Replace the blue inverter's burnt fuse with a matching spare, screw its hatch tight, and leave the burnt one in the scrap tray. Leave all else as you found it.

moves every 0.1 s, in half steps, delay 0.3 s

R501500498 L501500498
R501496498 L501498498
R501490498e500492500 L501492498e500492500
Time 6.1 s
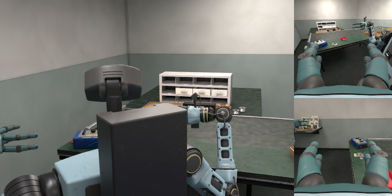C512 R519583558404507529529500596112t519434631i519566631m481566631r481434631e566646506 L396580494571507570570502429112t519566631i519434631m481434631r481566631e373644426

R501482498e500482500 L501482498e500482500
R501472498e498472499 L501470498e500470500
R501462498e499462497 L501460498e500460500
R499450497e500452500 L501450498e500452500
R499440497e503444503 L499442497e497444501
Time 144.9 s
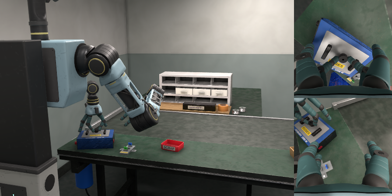C512 R479609640448571548569500573112t519434631i519566631m481567631r481434631e494579538 L427623643500600500583500556112t519575627i519425627m481483630r481518629e355554619

Lm500488500r500512500
Lm500489500r500511500
Lm500490499r500510499
L498498499m500491500r500508500
Lm500497501r500503501
Lr500500502
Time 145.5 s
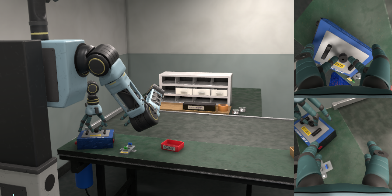C512 R479609640448571548569500573112t519434631i519566631m481567631r481434631e494579538 L427623643500600500583500556112t519575627i519425627m481477630r481524629e355554619

Lm500501502
Lr500498501
hold
Lm500501500
hold
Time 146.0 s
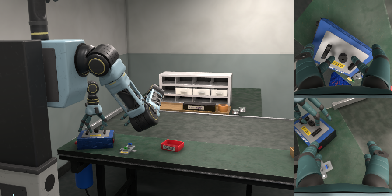C512 R479609640448571548569500573112t519434631i519566631m481567631r481434631e494579538 L427623643500600500583500556112t519575627i519425627m481471631r481529631e355554619

hold
L492498493500452500500e494502500
L485498488500402500500e486508497
L484498481500360500500
L487500478500348500500
L493500474500344500500
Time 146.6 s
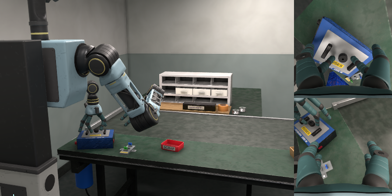C512 R479609640448571548569500573112t519434631i519566631m481567631r481434631e494579538 L427623642500600500575500566112t519575627i519425627m481471631r481528631e355554619

L499500474500344500500
L505500476500344500500
L508500477500344500500
L514500480500344500500
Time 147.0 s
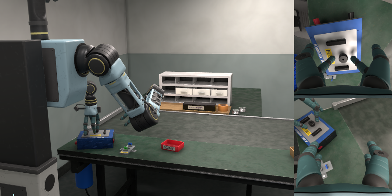C512 R479609640448571548569500573112t519434631i519566631m481567631r481434631e494578538 L425622639500600500499500600112t519575627i519425627m481472631r481528631e352557617

L517498483500344500500
L519498488500344500500
L522498493500344500500e530522477
L522500498500344500500
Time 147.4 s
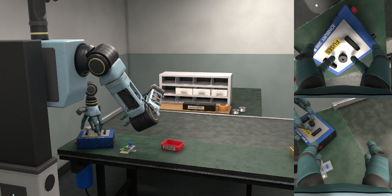C512 R479609640448571548569500573112t519434631i519566631m481567631r481434631e494578538 L427623635500600500422500562112t519575627i519425627m481472631r481528631e353563613

L522500504500344500500
L520498509501344498500
L519498513501344498500
L513498516501344498500
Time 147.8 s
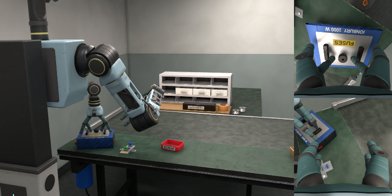C512 R479609640448571548569500573112t519434631i519566631m481567631r481434631e494579538 L431622635500600500403500477112t519575627i519425627m481472631r481528631e358567609

L510500519500344500500
L502500522500344500500
L498500523502344501500e526506482
L492500523502344501500
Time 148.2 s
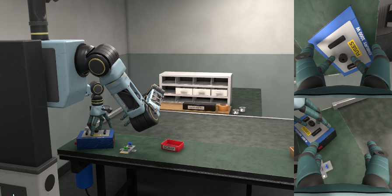C512 R479609640448571548569500573112t519434631i519566631m481567631r481434631e494579538 L434622637500600499457500410112t519575627i519425627m481472631r481528631e364570605

L486498520502346501500
L483498517502346501500
L478498513500346500500
L478498509500344500500
